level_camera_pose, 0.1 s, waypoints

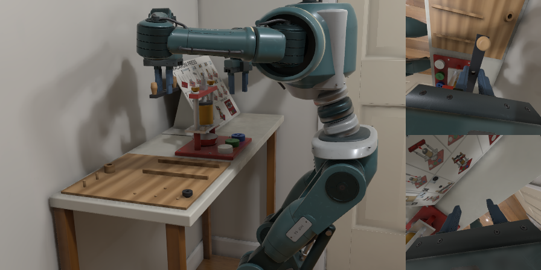R 130 303 1795, 0 100 0, 76 0 65, 59. L -123 227 1389, -1 100 0, -92 -1 39, 22. Base. Camera 455, -1 26 97, 100 3 0
R533576699500600500576500565059 L469557597499600500408499539022 B500500500

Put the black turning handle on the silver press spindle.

L490542623500600500408500539000
